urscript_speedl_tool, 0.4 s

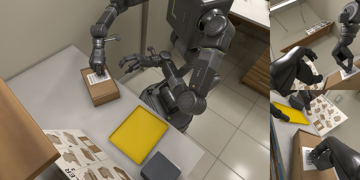R -172 752 649, -1 97 -24, -4 -24 -97, 0, tips 14 41 121, 25 50 126, 3 50 126, -10 42 60, -22 40 55. L -46 675 620, -82 42 -37, 38 91 18, 51, tips 15 -14 125, 24 -80 125, 6 -80 125, -10 -40 66, -22 -39 59. Base. Camera 1664, 1 81 58, 100 -1 0

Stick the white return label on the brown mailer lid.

speedl(in_tool([0.052, -0.019, -0.044, 0.00, 0.00, 0.00]), a=5) # right
rq_move(254) # right
set_thumb([0.010, 0.066, -0.031]) # right
set_index([-0.010, -0.034, -0.016]) # right
set_middle([-0.003, -0.031, -0.019]) # right
set_ring([0.000, 0.003, -0.008]) # right
set_little([0.000, 0.001, -0.004]) # right
speedl(in_tool([0.000, 0.000, 0.000, 0.00, 0.00, 0.00]), a=5) # left
rq_move(119) # left
set_thumb([0.000, 0.000, 0.000]) # left
set_index([0.000, 0.000, 0.000]) # left
set_middle([0.000, 0.000, 0.000]) # left
set_ring([0.000, 0.000, 0.000]) # left
set_little([0.000, 0.000, 0.000]) # left
set_base([0.000, 0.000, 0.000])
